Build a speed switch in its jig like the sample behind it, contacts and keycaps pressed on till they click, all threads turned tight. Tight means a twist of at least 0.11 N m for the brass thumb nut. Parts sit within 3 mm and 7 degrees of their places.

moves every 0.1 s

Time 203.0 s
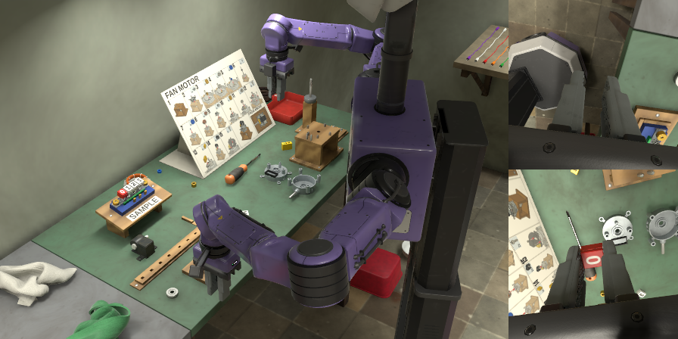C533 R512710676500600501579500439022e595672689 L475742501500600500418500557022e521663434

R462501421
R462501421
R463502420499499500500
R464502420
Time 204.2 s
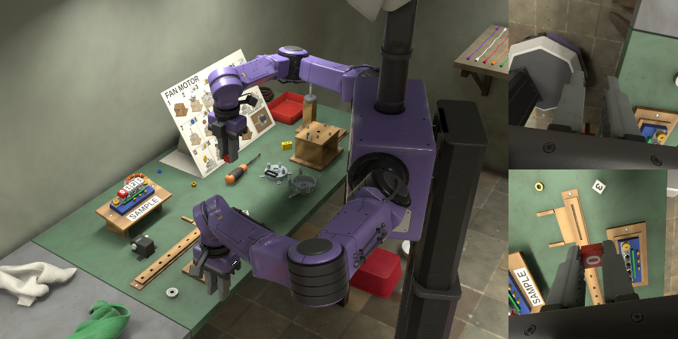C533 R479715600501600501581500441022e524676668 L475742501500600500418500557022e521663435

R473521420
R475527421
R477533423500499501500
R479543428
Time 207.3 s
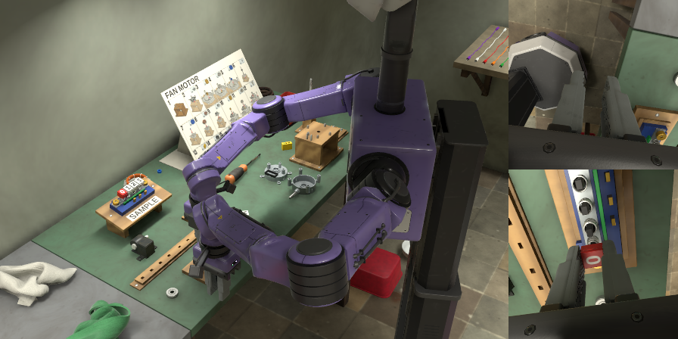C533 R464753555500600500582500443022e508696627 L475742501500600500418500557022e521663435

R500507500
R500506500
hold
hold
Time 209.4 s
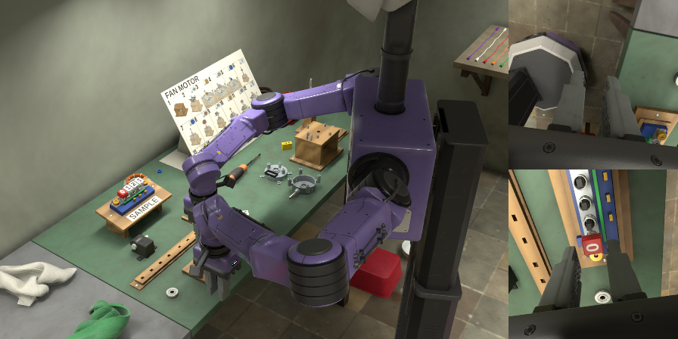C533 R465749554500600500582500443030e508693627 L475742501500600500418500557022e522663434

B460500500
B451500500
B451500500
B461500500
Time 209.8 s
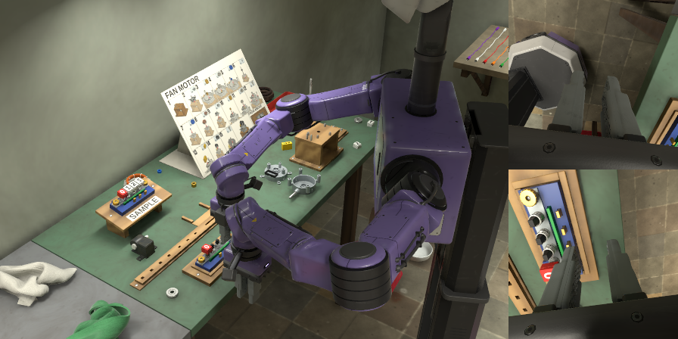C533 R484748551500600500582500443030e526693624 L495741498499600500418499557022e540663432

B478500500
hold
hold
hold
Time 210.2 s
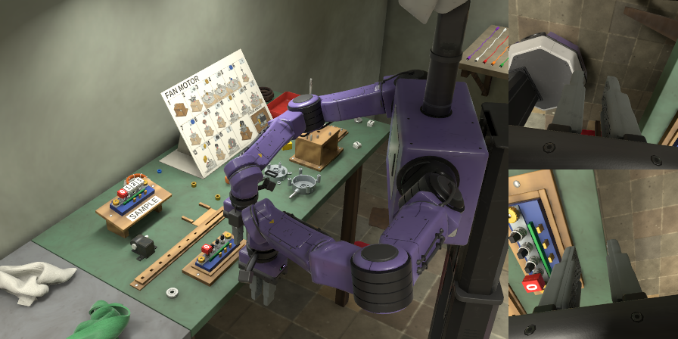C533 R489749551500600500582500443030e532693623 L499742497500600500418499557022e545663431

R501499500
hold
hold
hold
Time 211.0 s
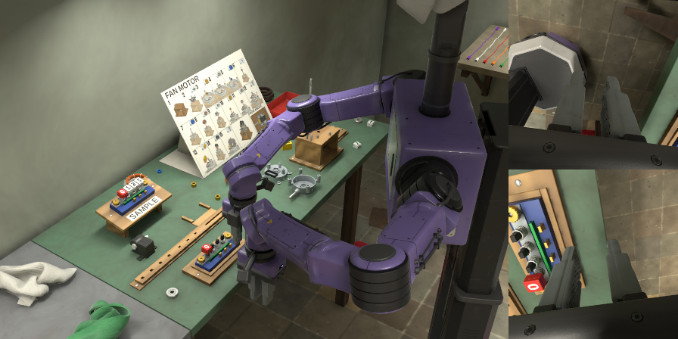C533 R489748551500600500582500443030e531693623 L499742497500600500418500557022e545663431

R501495503
R501490508500498500500
R503484521500496500500
R506481537500493500500
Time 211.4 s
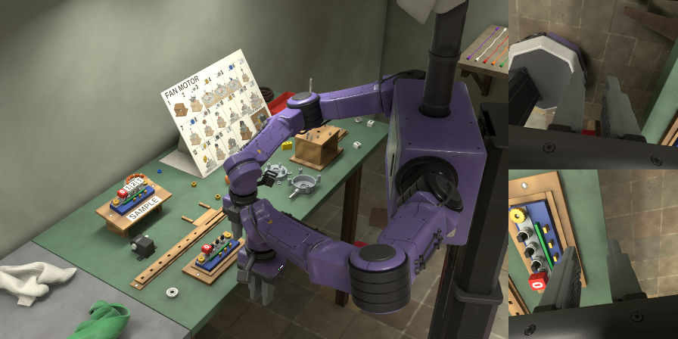C533 R489746552500600500582500443030e531692626 L499742497500600500418500557022e545663431

R510481555500489500500
R514483569500486500500
R517487578500484500500
R520489581500484499500
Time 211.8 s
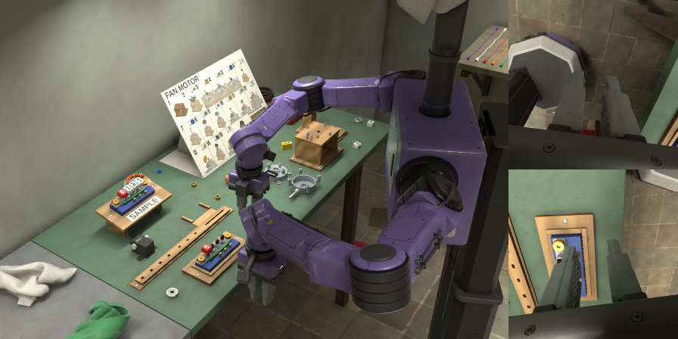C533 R492740570499600500589501454030e537688646 L499742497500600500418499557022e545663431

R522492581501484499500
R524493581501483499500
R527495580501483499500
R528496580500483499510
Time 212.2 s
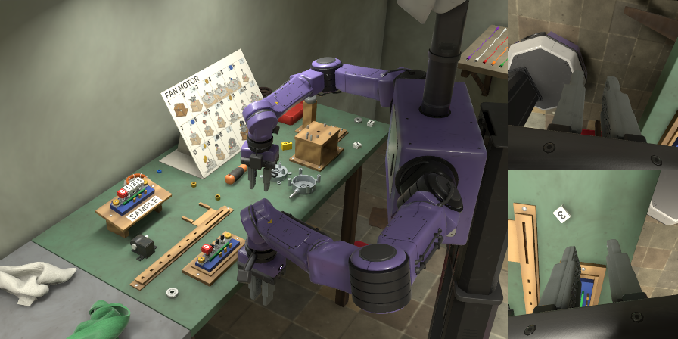C533 R500737601499600500597501475030e552684668 L499742497500600500418499557022e545663431

R531497579500483499500
R532498579500482499500
R534498578501482499500
R536498577501482500500
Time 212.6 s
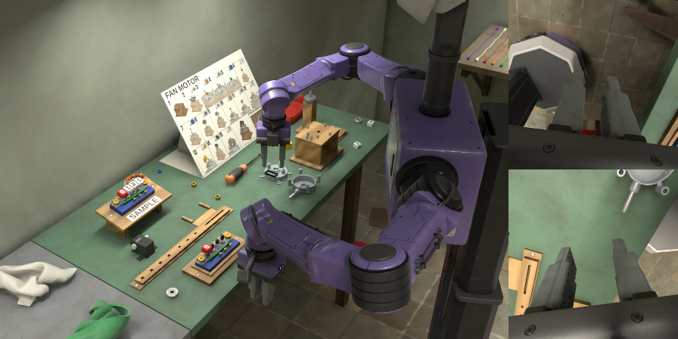C533 R511736628499600499600501495040e575679682 L499742497500600500418500557022e545663431

R539499575501483499500
R540499574500483500500
R542500573500483499500
R544500573500482499500
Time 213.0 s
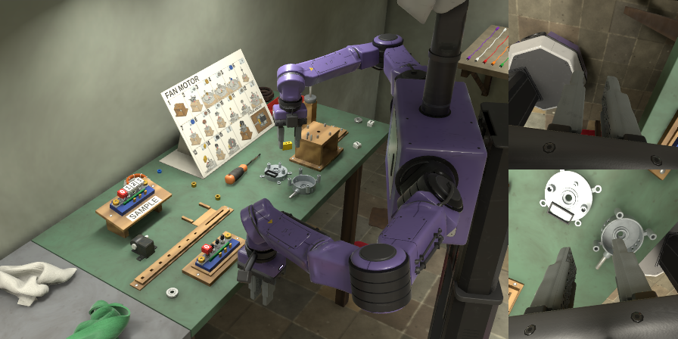C533 R524736653499600499599501515040e601675687 L499742497500600500418500557022e545663431

R546500571501482499500e567490491
R548500570501482500500e563487486
R550500569501483500500
R552501568501483500500
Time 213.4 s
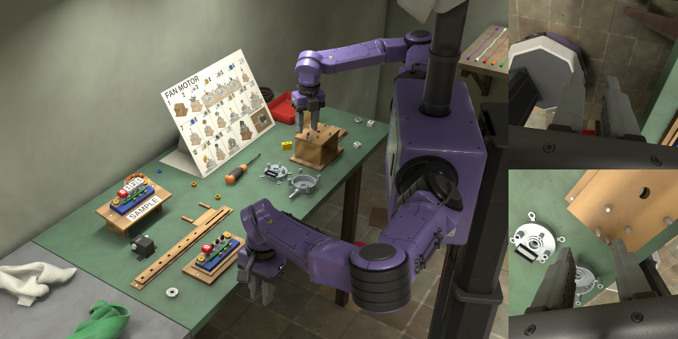C533 R540736677499600500594501535040e623671684 L499742497500600500418500557022e545663431

R553500566501483500500
R555501564500483499500
R556502562500483499500
R557503561500483499500
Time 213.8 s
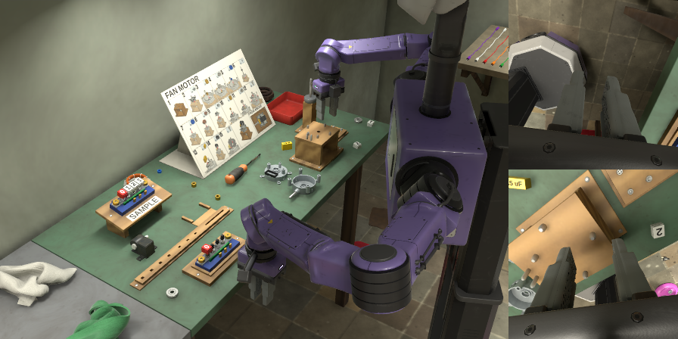C533 R558736699500600500585501553040e638668677 L499742497500600500418499557022e545663431

R559506559500483500500e524490483
R560509558501483500500e518490486
R561513556501483500500
R561519553501483500500
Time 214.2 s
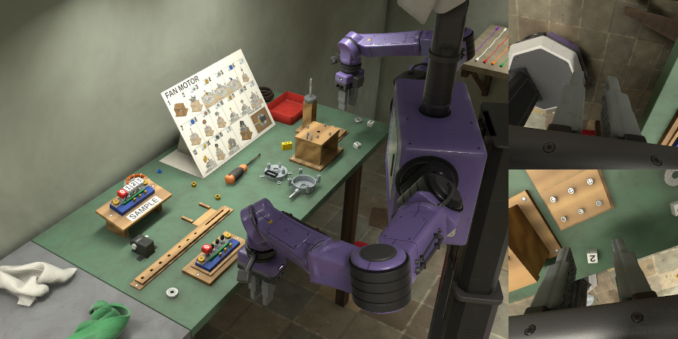C533 R578739719500600499573501569040e645665672 L499742497500600500418499557022e545663431

R559527549501484500500
R555536544501486500500
R542544533501490500500
R528546522500493499500
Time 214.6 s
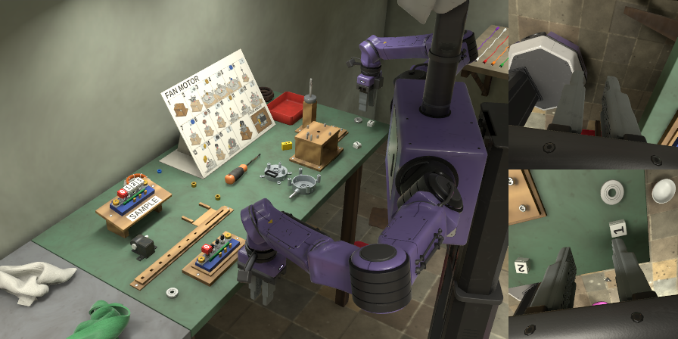C533 R597750734499600500560501580040e646668671 L499742497500600500418499557022e545663431

R513539511
R505528504
R500516501
hold
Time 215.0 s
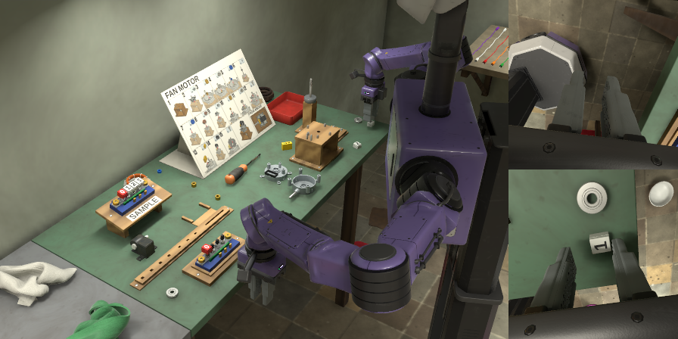C533 R601761737500600499558500582040e643672673 L499742497500600500418500557022e545663431

hold
hold
hold
R501503504
R502508507501499501500
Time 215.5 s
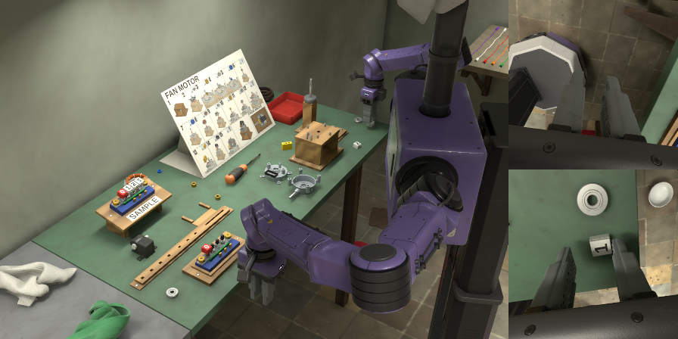C533 R601762737500600500558500582040e643672674 L499742497500600500418500557022e545663431

R502513507
R502516505
R500512502500500500500
R500507500
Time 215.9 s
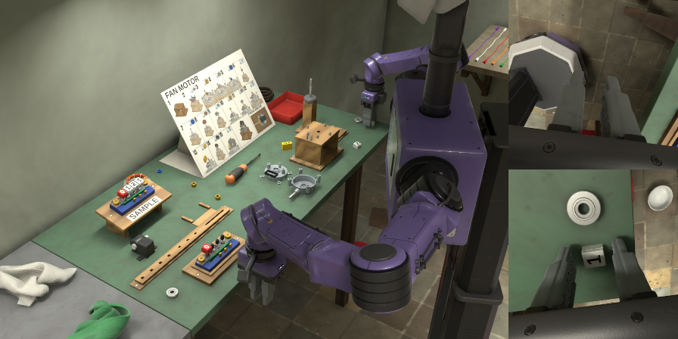C533 R601766739499600500557500582040e641675675 L499742497500600500418500557022e545663431

hold
hold
hold
R500500500500500500460
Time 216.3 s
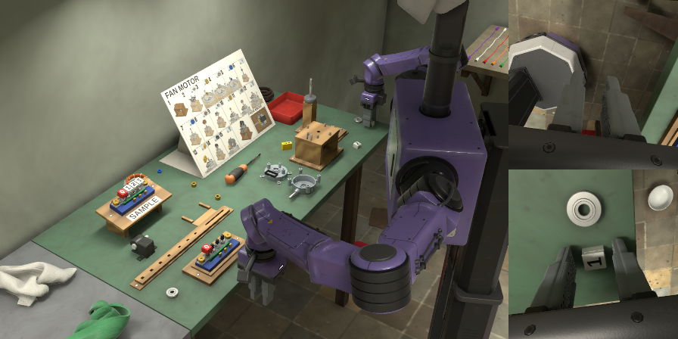C533 R601767739500600500557500582040e641675675 L499742497500600500418500557022e545663431

hold
hold
hold
R500496500
R500489500
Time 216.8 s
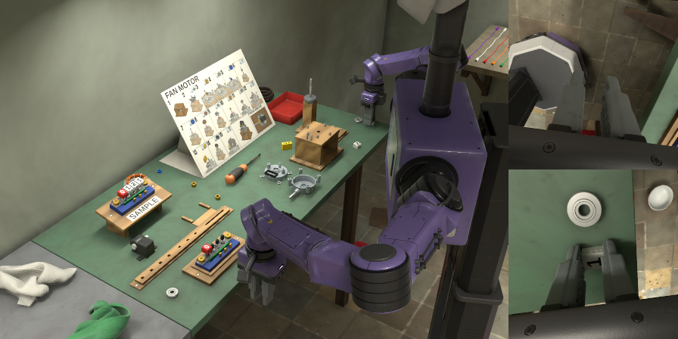C533 R601766739500600500557500582022e641675675 L499742497500600500418500557022e545663431

R499476499
R496461496500501500500e509483493
R487449487500503500500
R475442475500507500500
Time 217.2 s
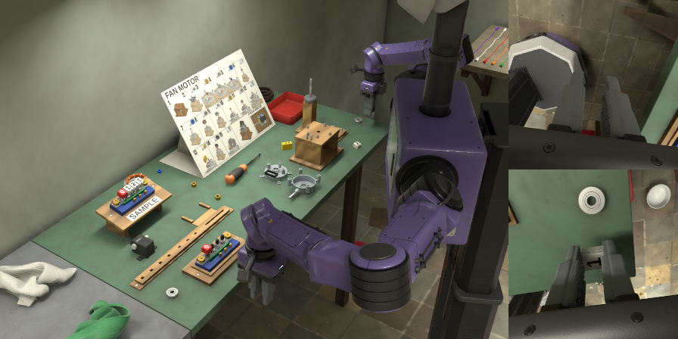C533 R599753737500600501559500581022e644670673 L499741497500600500418500557022e545663431

R461445462499511500500
R450454451499514500500
R444466444499516500500
R441476439499517500500e495495503
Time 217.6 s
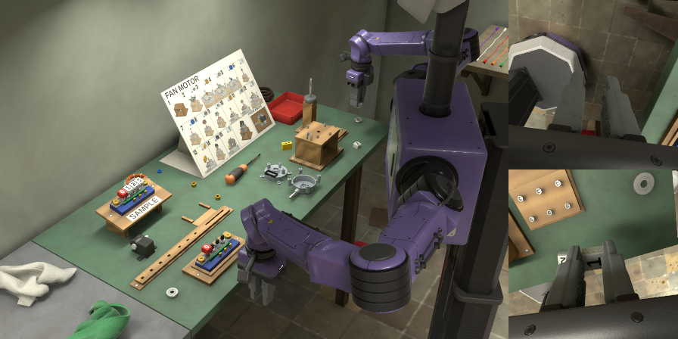C533 R583738721500600501571500571022e647665670 L499742497500600500418500557022e545663431

R440484437499517500500
R440490435499518500500
R440494434499518500500
R441497433500518500500
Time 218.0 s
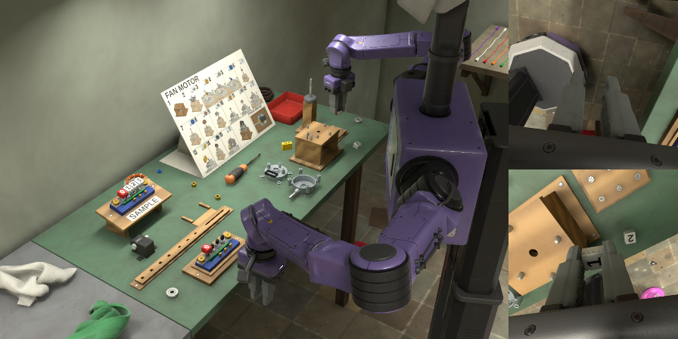C533 R565735702500600500583500556022e643666673 L499742497500600500418500557022e545663431

R442499433500518500500
R443500432500518500500
R444500432499518501500
R444500431499518501500
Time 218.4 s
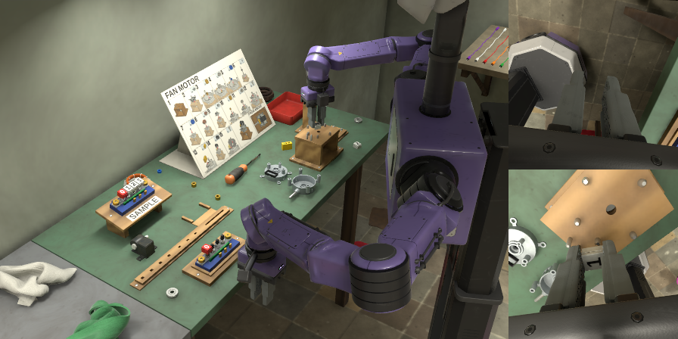C533 R543734676500600501594500535022e629671681 L499742497500600500418500557022e545663431

R445500430499518501500
R446500430500518500500
R447500429500518500500
R448500429500518500500e418512499
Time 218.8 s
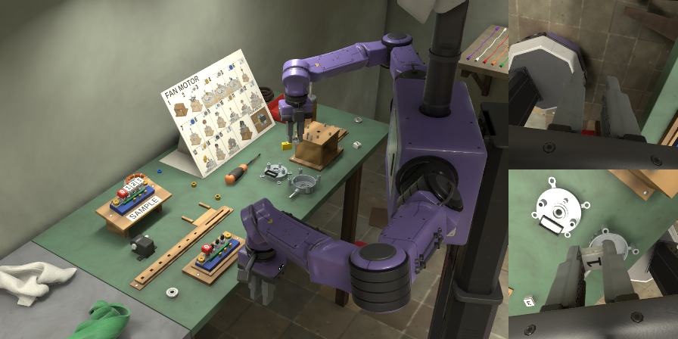C533 R527734656500600501598499518022e604675687 L499742497499600500418500557022e545663431

R449500428499518501500e417513491
R450500427499518501500e417515482
R450500427499518501500e419514474
R451500426500518501500e422514466
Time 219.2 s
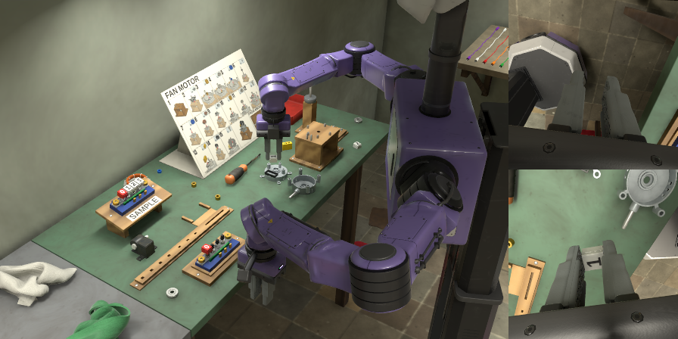C533 R508734628500600501600500494022e576679682 L499741497499600500418499557022e545663431

R452501426500518501500e425511458
R453500425500518501500e430509451
R453500425499518501500e436510444
R454500424499518501500e442507438
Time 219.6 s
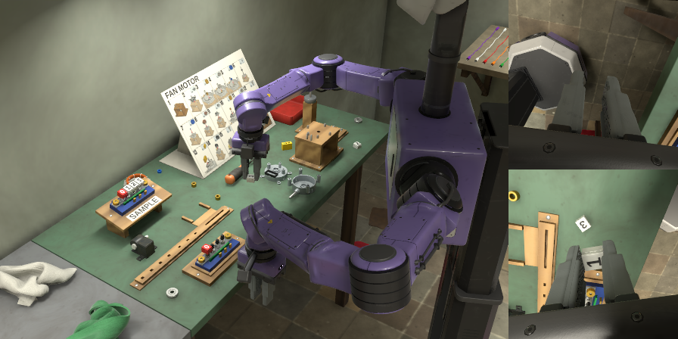C533 R494734606500600501597500476022e551682667 L499742497500600500418500557022e545663431

R456501424499518501500e448506432
R456501423500518501500e455504426
R458503424500517501500
R459508425499517501500
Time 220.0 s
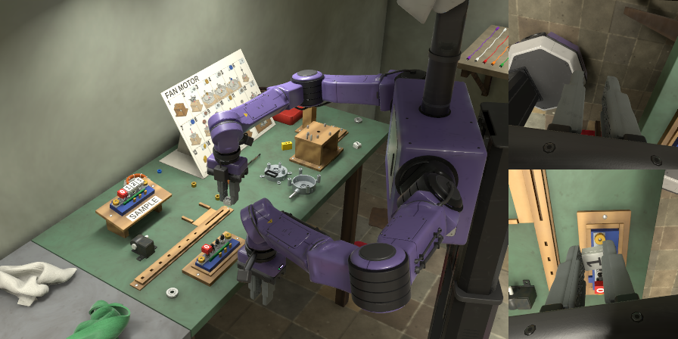C533 R477735577501600501589500454022e534684642 L499742497500600500418500557022e545663431

R466518435499515501500
R474529451499512501500
R484534470
R491531487499504501500
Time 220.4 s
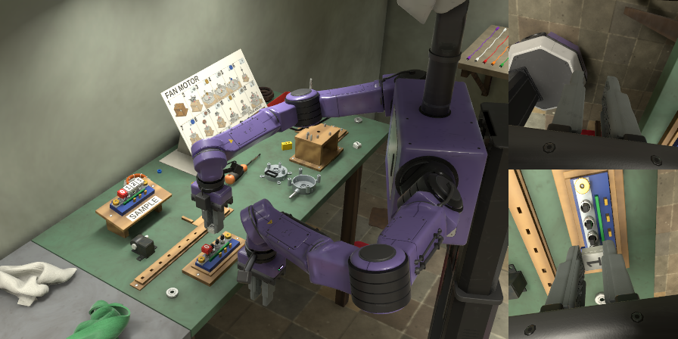C533 R469742560501600501583500444022e530687619 L499742497500600500418500557022e545663431

R496522497
R498512502
R499505502500500500500
hold
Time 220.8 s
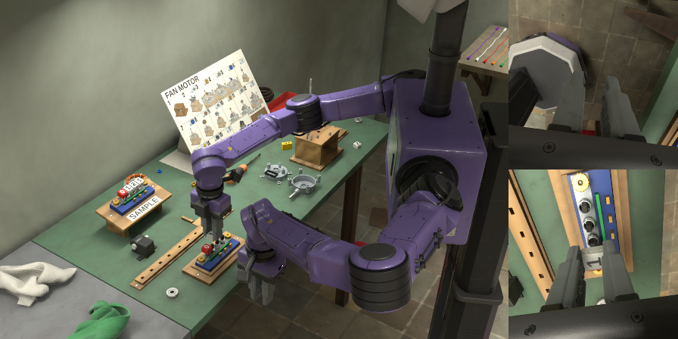C533 R468748560500600500582500442022e530690617 L499742497500600500418500557022e545663431

hold
R500500500
R500503500
R500508500
R499511500
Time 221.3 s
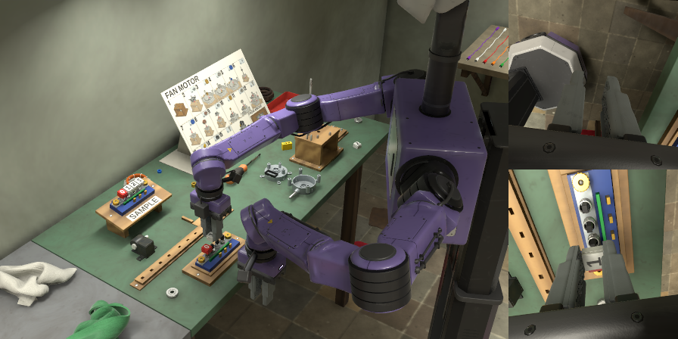C533 R468749560500600500582500443022e530690616 L499742497500600500418500557022e545663431

R499512500
R500509500
hold
hold
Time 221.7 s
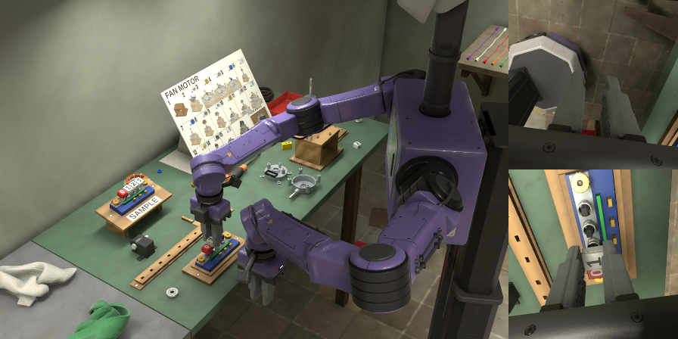C533 R468752560500600500582500443022e530692615 L499742497500600500418500557022e545663431

hold
R500501501
R499503501
R499506501
R500507500
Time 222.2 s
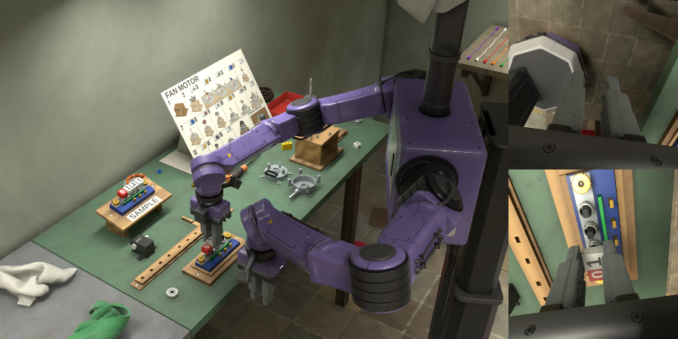C533 R468753560500600500582500443022e531692615 L499742497500600500418500557022e545663431

R501506500
hold
hold
hold
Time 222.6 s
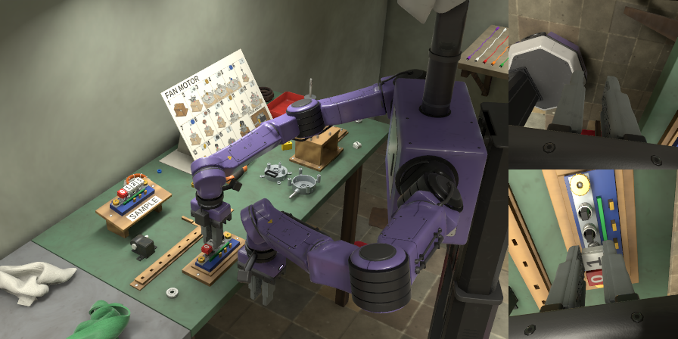C533 R468755560500600500582500443022e531693615 L499742497500600500418500557022e545663431

R500500500500500500510
R500500500500500500508
R500499500
hold
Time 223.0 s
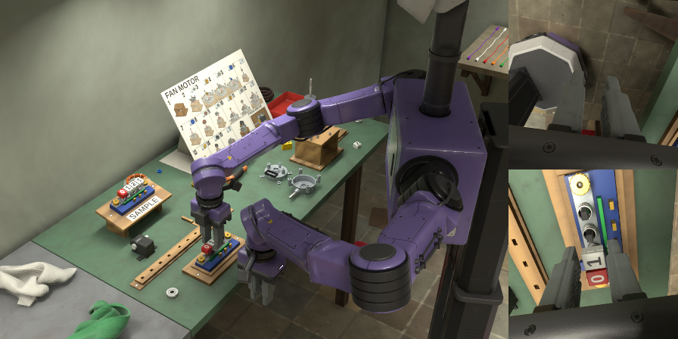C533 R468755560500600500582500443030e531693615 L499742497500600500418500557022e545663431

R500498501
R500494501
R500486502
R503473506
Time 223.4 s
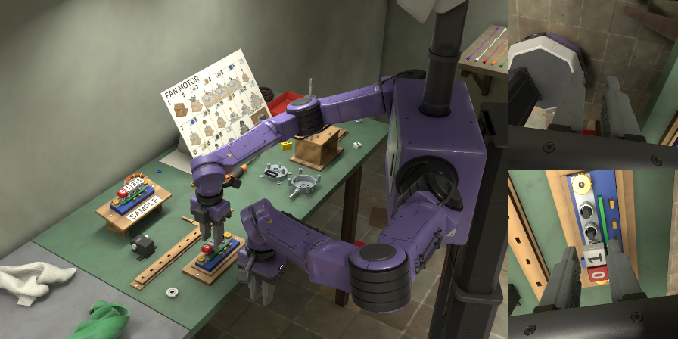C533 R468752560500600500582500443030e531692616 L499742497500600500418500557022e545663431

R508463514500501500500
R517460532500502500500
R527464549500503500500
R535474564500504500500
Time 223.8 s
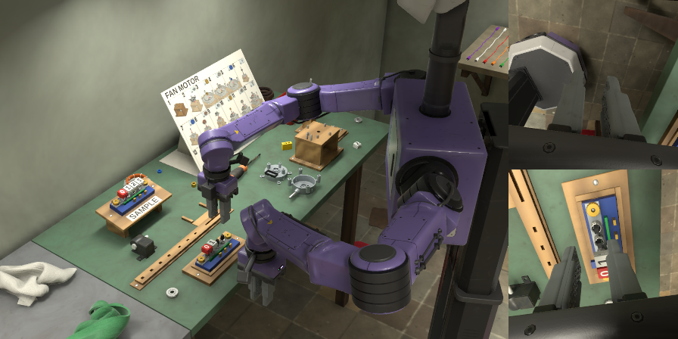C533 R474739571499600500580501441030e531687629 L499742497500600500418499557022e545663431

R540483571500504500500
R544492574500504499500
R546497573500504499500
R547499572500505498500
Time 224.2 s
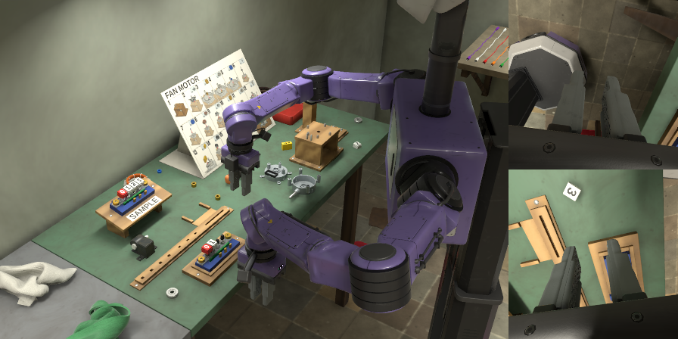C533 R488736595498600499577501437030e542686656 L499742497500600500418499557022e545663431

R548501572501505498510
R550501571501505499500
R551501571501504499500
R552500569500504499500
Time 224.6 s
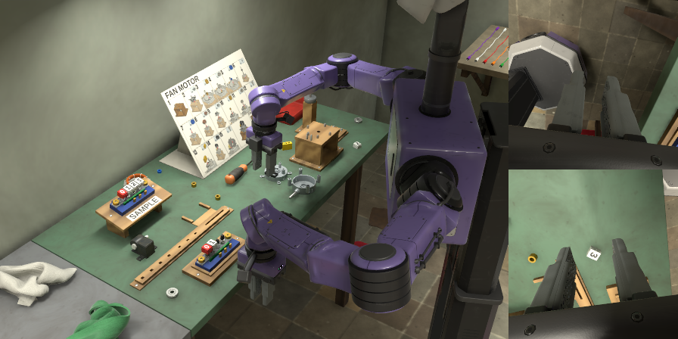C533 R505736619499600500574501433040e563685675 L499742497500600500418500557022e545663431

R553500568500504499500
R554500567500505499500
R555500567501505499500
R556501566501505499500
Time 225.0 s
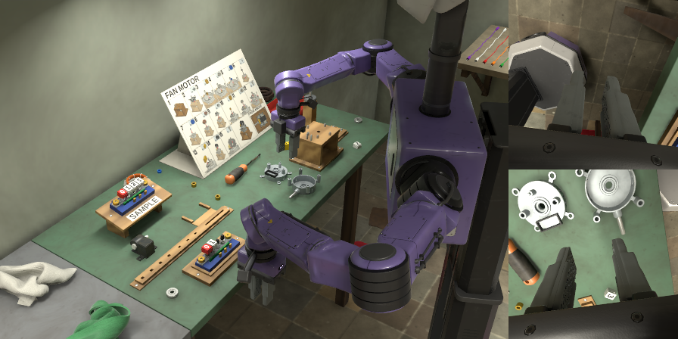C533 R522736642499600500570501429040e590679686 L499742497500600500418500557022e545663431

R558501565500505499500
R559501563500505499500
R560500562500505499500e582469482
R560500561500504499500e574469475
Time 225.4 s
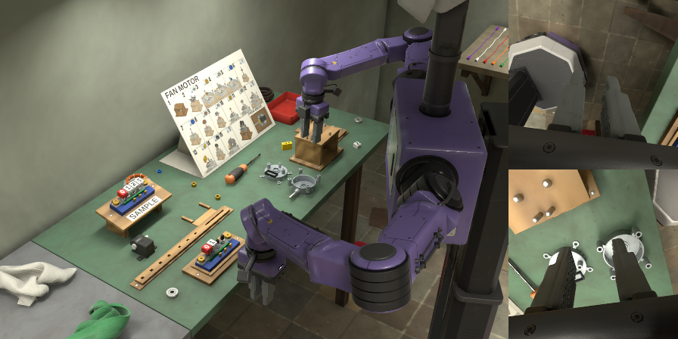C533 R542736663499600499566500425040e620670684 L499742497500600500418500557022e545663431

R561499560501504499500e567470469
R562499559501504499500e560475465
R563500557501505500500e553479462
R563505556500505500500
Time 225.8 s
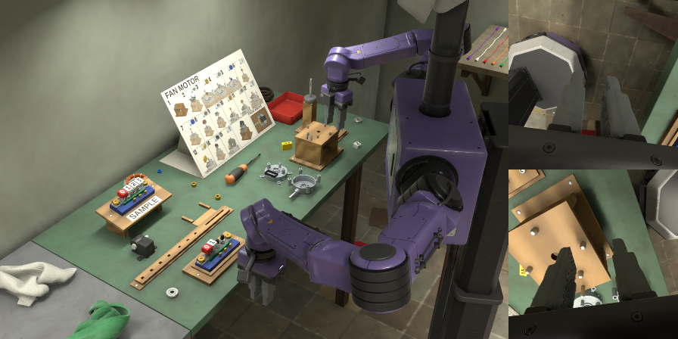C533 R563736683499600500562500422040e642660673 L499742497500600500418500557022e545663431

R561512552500505500500
R553528545
R543543535501503499500
R528553523e498509504
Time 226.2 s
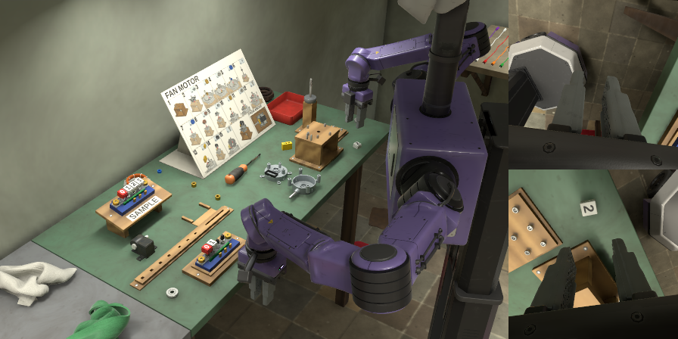C533 R581746698499600500559500419040e651659665 L499741497500600500418499557022e545663431

R516554513e492511510
R506544505
R502531501
R500516500
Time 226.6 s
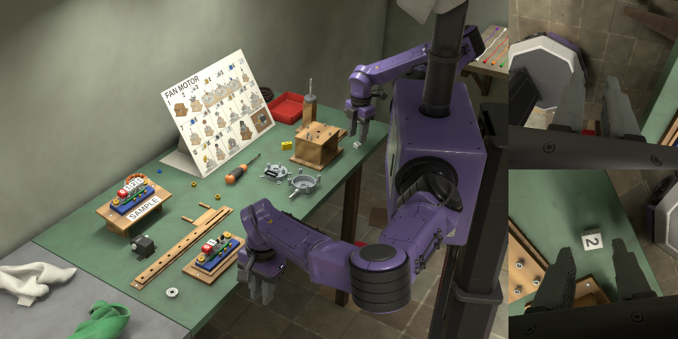C533 R583760700500600500558500419040e649663668 L499742497500600500418500557022e545663431

R500507500500500500500
hold
hold
hold
R499505500
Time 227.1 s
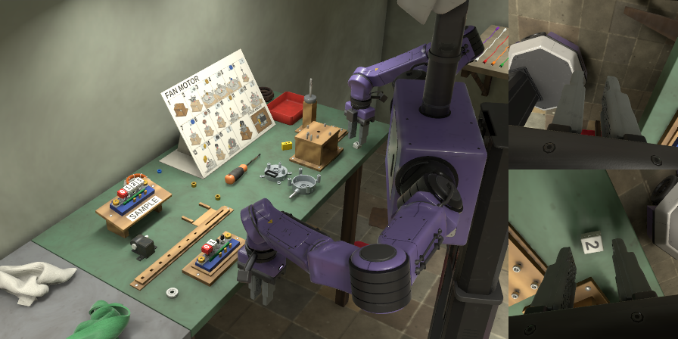C533 R584762700500600500558500419040e648663669 L499742497500600500418500557022e545663431

R499510500
R499515500
R500515500
R500510500
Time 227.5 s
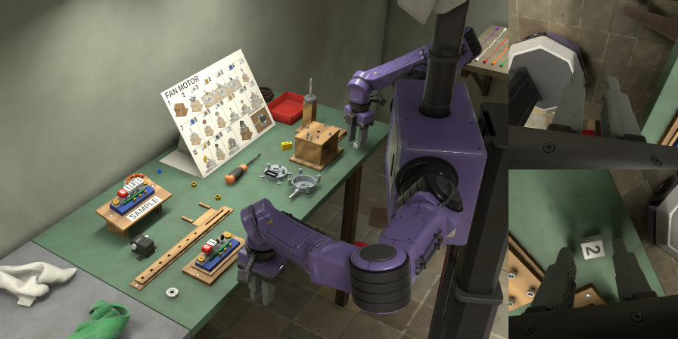C533 R583766700500600500558500419040e647665670 L499742497500600500418500557022e545663431

hold
R500501500
hold
hold
R500500500500500500460
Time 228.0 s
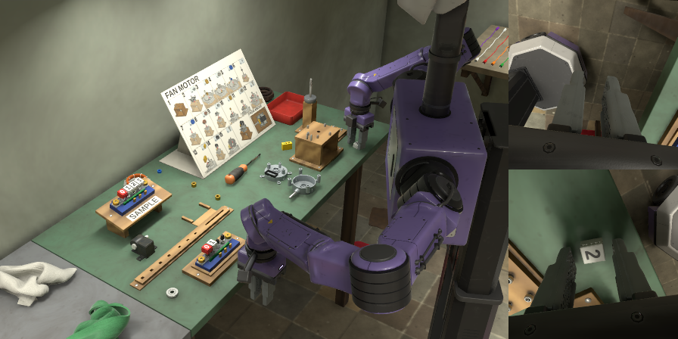C533 R583767700500600500558500419040e646665670 L499742497500600500418500557022e545663431

hold
hold
hold
R500497499
R500491500
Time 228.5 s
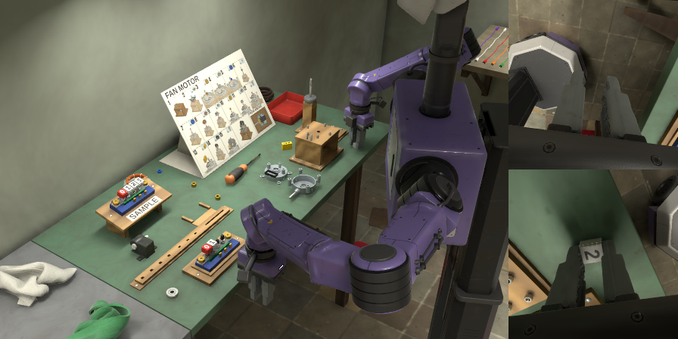C533 R583767700500600500558500419022e647665670 L499742497500600500418500557022e545663431

R499478499500499500500
R498462499
R493447494500495500500e511483487
R486436488500489500500e507479488
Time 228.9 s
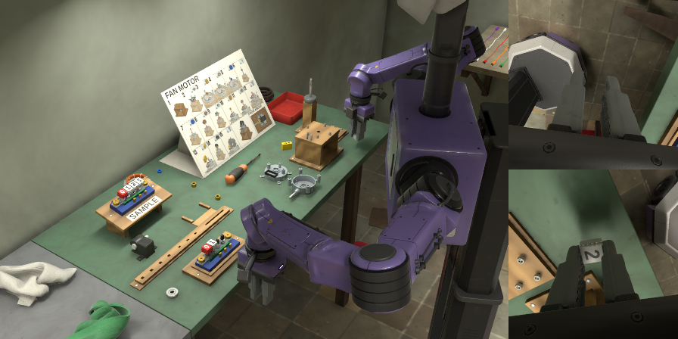C533 R583759700500600500559500419022e650662667 L499742497500600500418500557022e545663431

R473435478500480500500e501480494
R460442467499471500500e493486503
R449456457499463500500e481494515
R441471450499457500500e468501526
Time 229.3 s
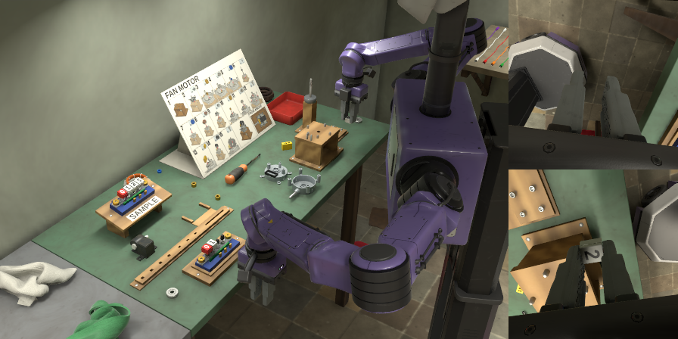C533 R571736691500600500580500440022e648657667 L499742497500600500418500557022e545663431

R438484445500454500500e458508533
R437493443500453500500e449513536
R438498441500452500500
R439500440499452500500
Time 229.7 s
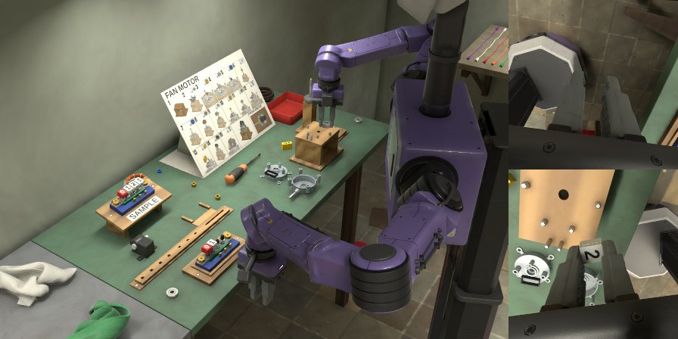C533 R550732672501600501600500491022e632660679 L499742497500600500418500557022e545663431

R440500438499452501500
R441500438499452501500
R442500437500452501500
R444500435500452501500
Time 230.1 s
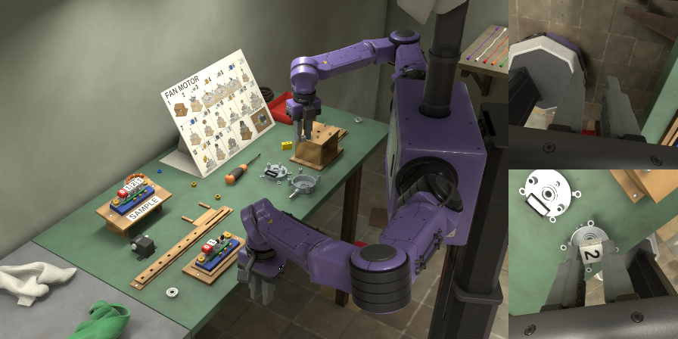C533 R530732651500600500589500546022e606674687 L499741497499600500418499557022e545663431

R445499434500452501500
R446499433500452501500
R447499432500451501500
R449500431500451501500
